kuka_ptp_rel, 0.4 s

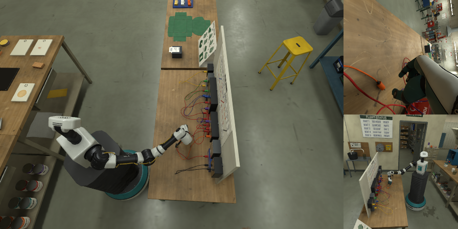R joints 48 28 63 59 -84 -97, 641 -381 93, 48 -10 -87, 20 98 0, 19, tips 15 23 124, 15 71 126, 6 43 74, -10 40 66, -21 39 60. Torso joints 324. Base. Camera 159 -759 1562, 31 35 -88, 68 -73 -5

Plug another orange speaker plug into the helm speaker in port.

PTP_REL {A1 -2.87, A2 0.40, A3 2.01, A4 1.18, A5 4.26, A6 -1.71}
GRIP(18.7)
